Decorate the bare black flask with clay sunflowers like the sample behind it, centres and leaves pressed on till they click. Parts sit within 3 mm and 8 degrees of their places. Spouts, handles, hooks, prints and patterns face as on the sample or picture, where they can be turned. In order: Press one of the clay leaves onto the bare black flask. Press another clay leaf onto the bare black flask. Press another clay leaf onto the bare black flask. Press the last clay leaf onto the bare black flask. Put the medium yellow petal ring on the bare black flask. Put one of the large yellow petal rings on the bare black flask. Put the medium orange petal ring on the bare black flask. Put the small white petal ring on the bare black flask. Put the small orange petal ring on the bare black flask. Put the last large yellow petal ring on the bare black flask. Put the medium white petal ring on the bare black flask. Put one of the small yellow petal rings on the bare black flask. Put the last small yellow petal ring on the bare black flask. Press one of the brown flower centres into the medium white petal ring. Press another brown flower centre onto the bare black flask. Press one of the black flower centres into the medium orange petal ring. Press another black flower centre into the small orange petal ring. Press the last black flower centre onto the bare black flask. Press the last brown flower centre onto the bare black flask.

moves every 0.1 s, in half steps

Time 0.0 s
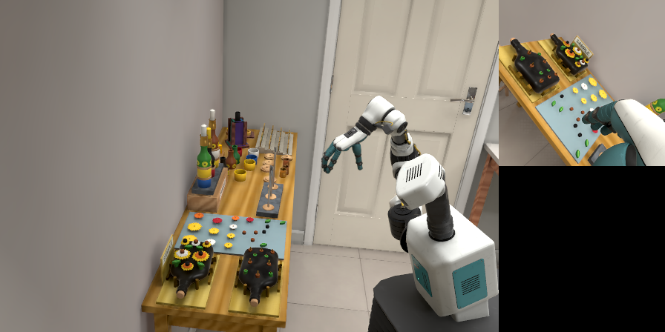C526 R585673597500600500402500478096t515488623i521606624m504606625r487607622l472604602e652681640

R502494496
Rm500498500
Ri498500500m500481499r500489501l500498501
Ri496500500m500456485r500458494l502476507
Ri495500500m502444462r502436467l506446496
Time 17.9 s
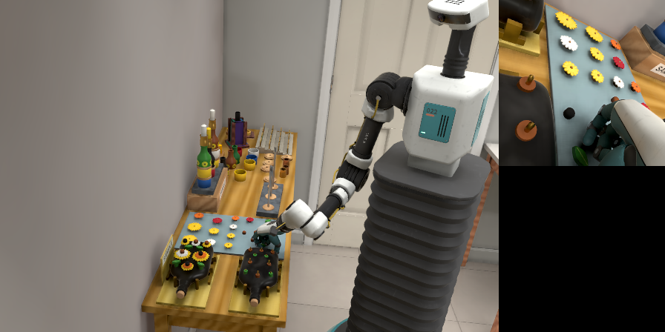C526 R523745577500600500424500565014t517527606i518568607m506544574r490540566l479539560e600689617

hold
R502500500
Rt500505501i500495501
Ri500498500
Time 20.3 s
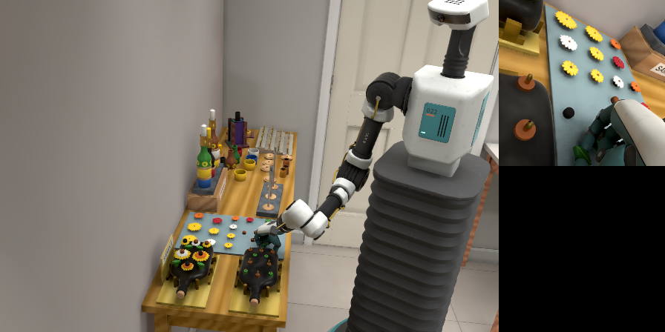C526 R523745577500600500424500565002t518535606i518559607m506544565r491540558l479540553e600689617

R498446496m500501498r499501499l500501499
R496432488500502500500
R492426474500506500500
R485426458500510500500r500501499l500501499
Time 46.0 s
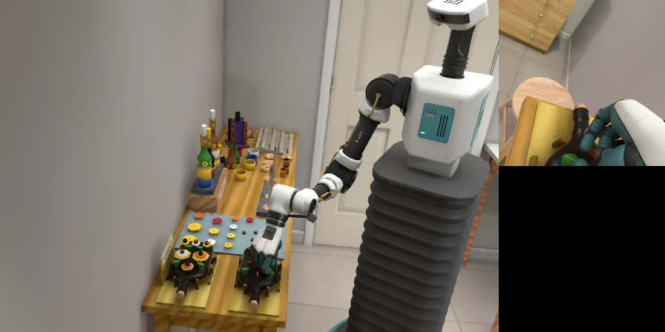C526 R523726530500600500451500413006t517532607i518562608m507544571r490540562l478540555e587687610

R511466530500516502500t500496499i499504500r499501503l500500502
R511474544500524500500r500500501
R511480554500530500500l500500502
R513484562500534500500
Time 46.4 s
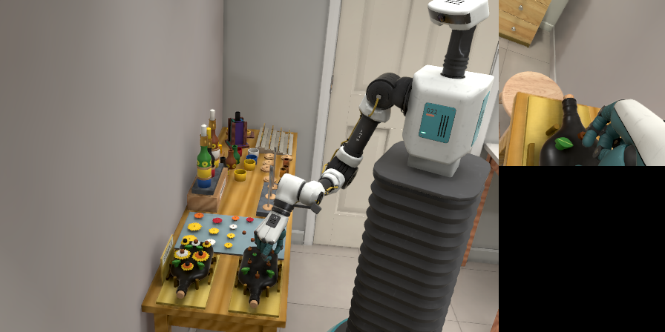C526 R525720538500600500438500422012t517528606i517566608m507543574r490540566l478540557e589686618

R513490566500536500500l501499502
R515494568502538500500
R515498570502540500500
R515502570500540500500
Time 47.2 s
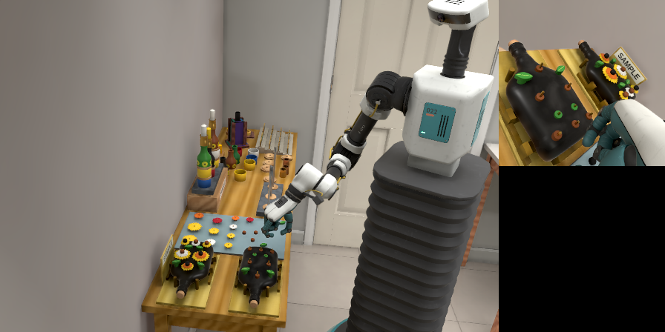C526 R530721567500600500407500464012t517528606i517566608m507543574r490540566l479539559e598680643

R515518566500540500500
R515520568500540500500
R515520568502538500500
R513522568502538500500
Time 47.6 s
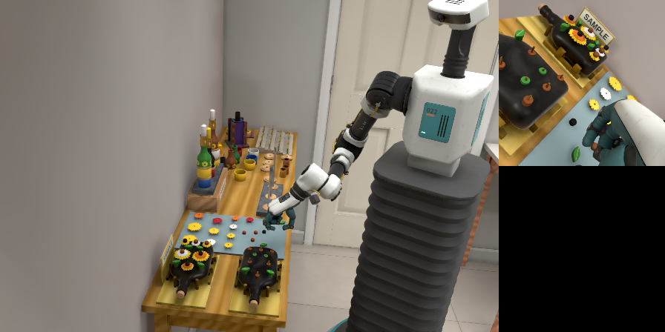C526 R533725581500600500400500491012t517528606i517566608m507543574r490540566l479539559e602676651

R513524568500538500500
R513524568500540500500
R513524566502540500500
R515524566502538500500
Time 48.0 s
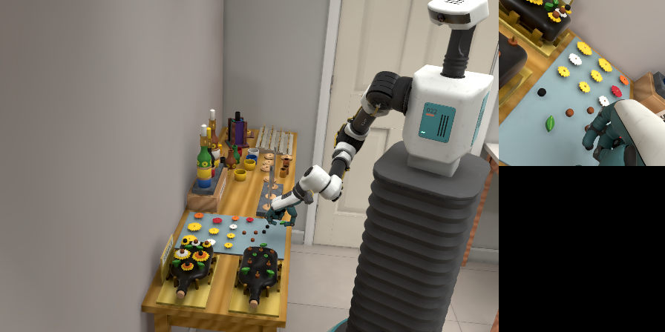C526 R536730595500600500402500519012t517528606i517566608m507543574r490540566l479539559e604671658

R515524566500538500500
R513524568500538500500
R513524568500538500500
R513522564502536500500
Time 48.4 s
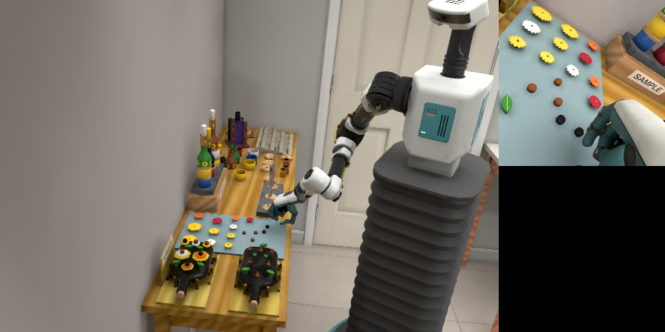C526 R538736609499600500410500544012t517528606i517566608m507543574r490540566l479539559e604666664

R513520558502534498500
R509518546500528498500
R507516536500522500500
R506514524500516500500
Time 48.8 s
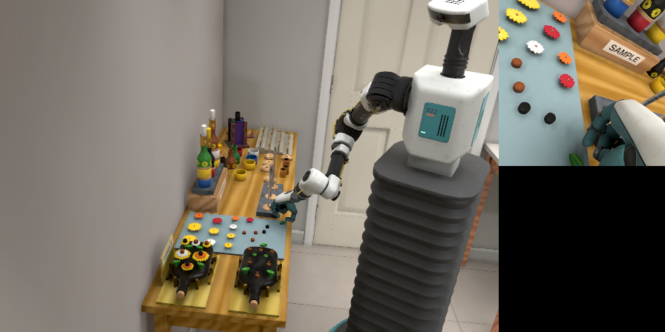C526 R540740620500600500421500561012t517528606i517566608m507543574r490540566l479539559e603663667

R504512512502510500500
R502510504
R502506498
hold
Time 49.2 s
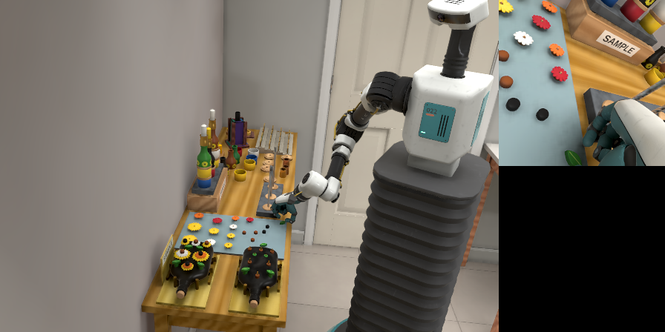C526 R541743622500600500424500565012t517528606i517566608m507543574r490540566l479539559e604664666

R500498498
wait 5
R500498496
hold
R500498496
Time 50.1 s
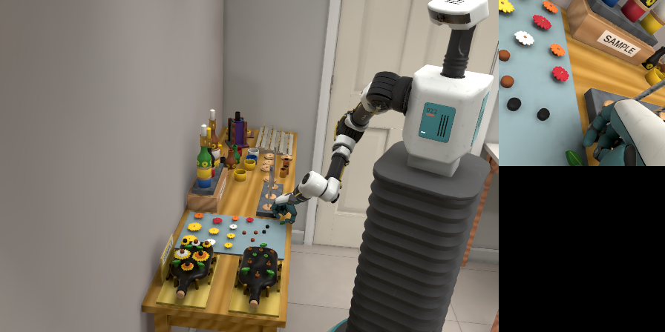C526 R541743622500600500423500564012t517528606i517566608m507543574r490540566l479539559e604664666

hold
hold
R500508498
R500518498
R500520498
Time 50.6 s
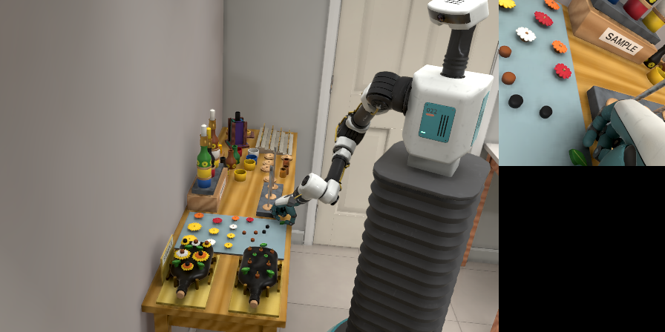C526 R541745622500600500424500564012t517528606i517566608m507543574r490540566l479539559e605665664

R502512496
R502504496
hold
hold
Rt500505500i500495500
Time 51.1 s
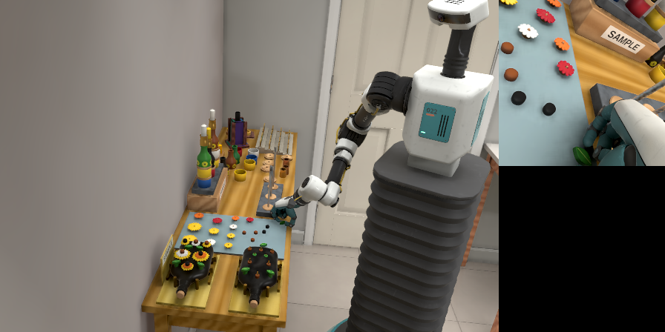C526 R541747622500600500423500564012t517528606i517566607m507543574r490540566l479539559e606667663

hold
hold
Ri500496500
Ri500496500
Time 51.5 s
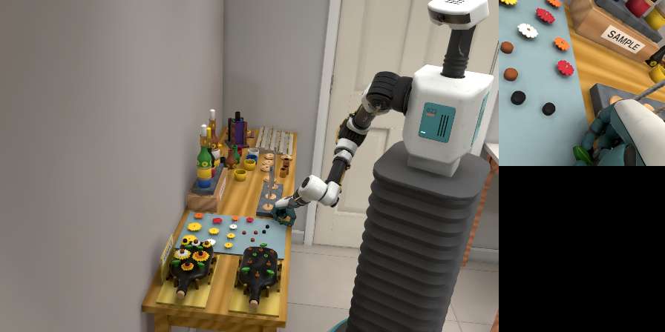C526 R541747622500600500423500564005t517533606i518561607m507543574r490540566l479539559e606667663

Rt500497500i500496500
Rt500499500i500499500m500500499
Rt500502498i500498498m500500497r500500498l500500498
Rt501505498i501496498r500500497
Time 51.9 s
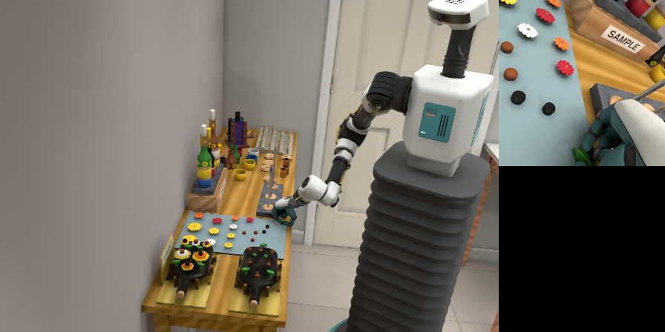C526 R541747622500600500423500564004t517533605i518559607m507544572r491540565l479539558e606667663

Rm500500497l501500497
R500494498m500500497r500500497
R500486498t500504499m500500497r500500497l501501498
R500482496500498500500i500496499m500500497l500500498
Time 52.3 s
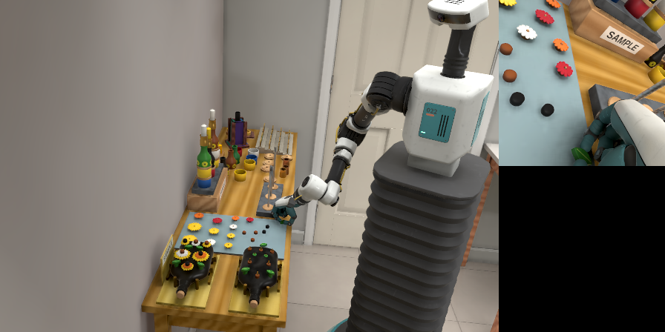C526 R541745622500600500423500564002t518534606i519558607m507544569r491540561l479540555e606666664

R498484492500496500500m500500497r500500497l500500498
R496488486500492500500m500500497l500500498
R494488478500486500500m500500497r499500497l500501498
R493484468500478500500
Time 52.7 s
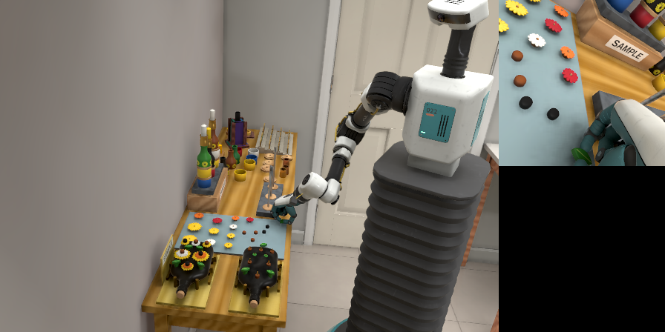C526 R540743619500600500419500558002t518534606i518558608m507544565r490540558l479540553e605665664

R491480462500470500500m500501498r500501498l500501498
R489478456500464500500
R487478450500462500500
R487476446500460500500m500501499r499502499l500501499
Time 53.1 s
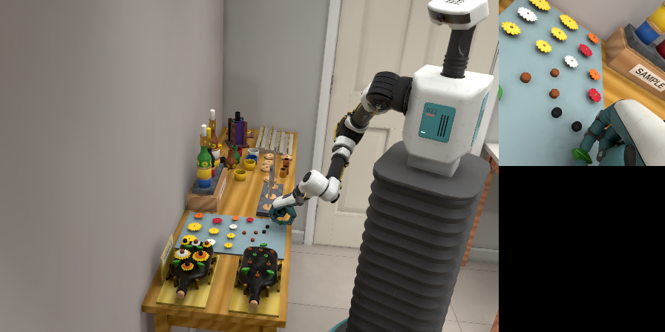C526 R538739610500600500407500537003t518534606i518558608m507545564r491541557l479541551e604665664

R487474446500458500500
R487474448500458500500
R487474448498458500500
R487474448500460500500
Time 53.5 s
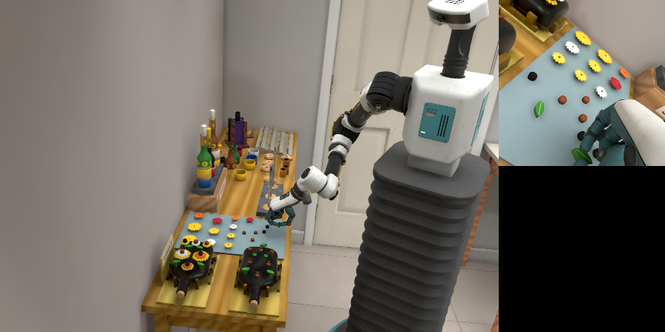C526 R535735600500600500400500508003t518534606i518558608m507545563r490542556l478542551e600665664

R487474448500458500500
R487474446500458500500
R487474446500458500500
R487474446498460500500
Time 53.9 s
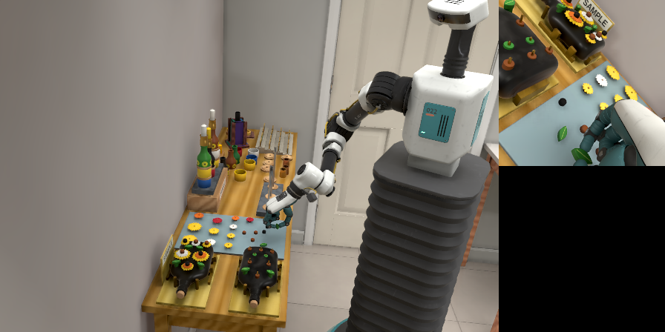C526 R532730591500600501402500482003t518534606i518558608m507545563r490542556l478542551e594663664

R487474446498460500500
R487476446500460500500
R487478446500458500500
R487480446500458500500
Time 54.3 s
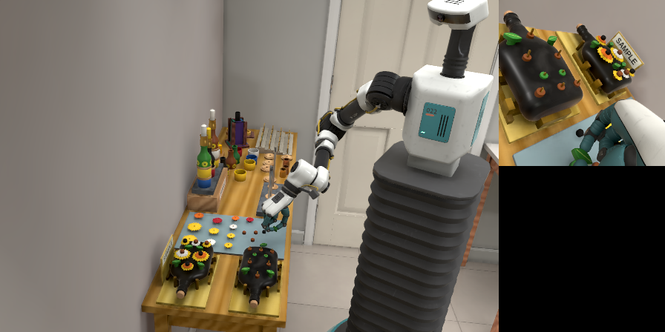C526 R529725579500600500412500452003t518534606i518558608m507545563r490542556l478542551e586662663

R485482448500458500500
R487486446500458500500
R487488446500458500500t500503499i501495497r500501500
R487490446500460500500
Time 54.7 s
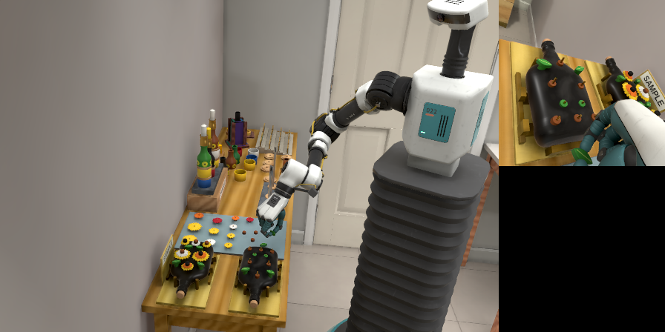C526 R526723569500600500430500429003t517534606i518558607m507545563r490542556l478542551e579663658

R487492448500460500500
R487494448500458500500
R487498448500458500500
R487500450500460500500
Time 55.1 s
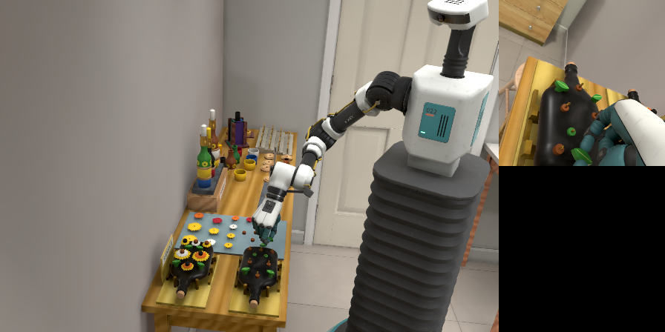C526 R523723559500600501453501412003t517534606i518558607m507545563r490543556l478542551e575667650

R489502452500462500500
R491502458498468500500
R493506464498474500500
R494508474500480500500
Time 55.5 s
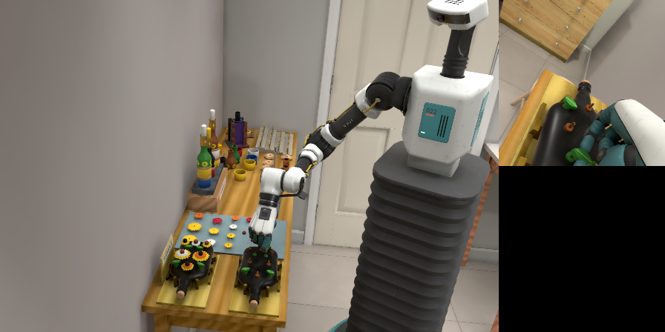C526 R521724551500600500473500404003t517534606i518558607m507545563r490543556l478542551e572671640

R498510484500486500500
R500512492
R500510496500498502500
R500506498
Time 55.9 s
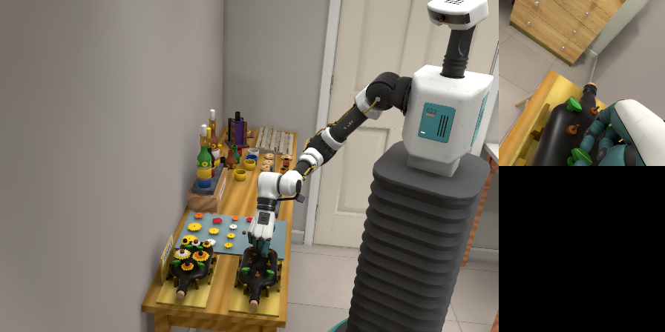C526 R520727549500600500478500403003t517534606i518558607m507545563r490543556l478542551e573674636

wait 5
R502498500
hold
hold
hold
R502498500500506500500
